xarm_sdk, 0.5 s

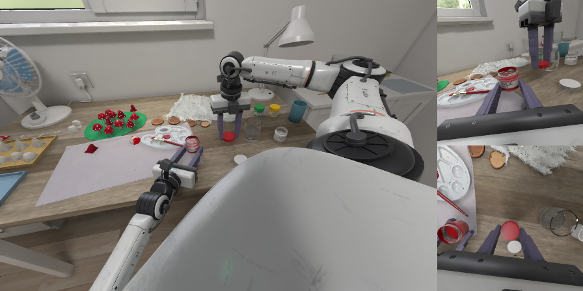R 352 -499 72, 0 0 -100, -69 -72 0, 51. L 436 -379 49, 31 -94 -17, -95 -32 -1, 51. Camera 116 -69 470, 40 -61 -68, -83 -55 0
right.set_servo_cartesian([351.6, -499.4, 71.9, 180.0, 0.2, -43.6])
right.set_gripper_position(341)
left.set_servo_cartesian([436.4, -378.7, 48.6, -178.2, -80.3, -73.3])
left.set_gripper_position(337)

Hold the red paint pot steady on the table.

right.set_servo_cartesian([349.9, -502.1, 15.9, 179.7, 0.2, -44.1])
right.set_gripper_position(276)
left.set_servo_cartesian([436.2, -378.8, 48.8, -178.4, -80.3, -73.1])
left.set_gripper_position(272)
